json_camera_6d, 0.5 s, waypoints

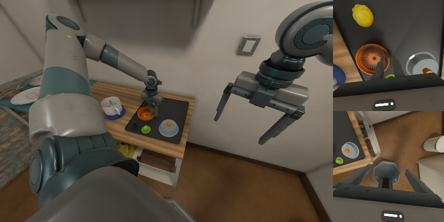R 234 53 363, 0 72 69, 75 45 -48, 128. L -85 17 761, 0 72 69, 93 25 -26, 26. Base. Camera 581, 0 -72 -69
{"right": {"position": [0.234, 0.053, 0.363], "rotation": [0.660, -0.519, 0.543, 0.751, 0.455, -0.478], "gripper": 0.128}, "left": {"position": [-0.085, 0.017, 0.761], "rotation": [0.362, -0.643, 0.675, 0.932, 0.250, -0.262], "gripper": 0.026}, "base": [0.000, 0.000, 0.000]}

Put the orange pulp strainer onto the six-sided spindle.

{"right": {"position": [0.234, 0.053, 0.363], "rotation": [0.660, -0.518, 0.544, 0.751, 0.455, -0.478], "gripper": 0.128}, "left": {"position": [-0.084, 0.024, 0.768], "rotation": [0.363, -0.641, 0.676, 0.932, 0.251, -0.262], "gripper": 0.000}, "base": [0.000, 0.000, 0.000]}
